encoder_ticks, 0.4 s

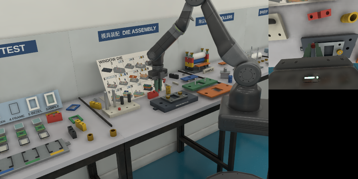R joints 1 41 93 1 46 34, 527 -68 92, 0 1 -100, -58 -82 -1, 14. Torso joints 463. Base. Camera 127 1200 600, 38 -86 -35, -92 -38 -7
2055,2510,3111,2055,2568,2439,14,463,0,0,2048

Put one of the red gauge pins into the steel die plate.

2142,2462,3206,2052,2524,2352,0,463,0,0,2048
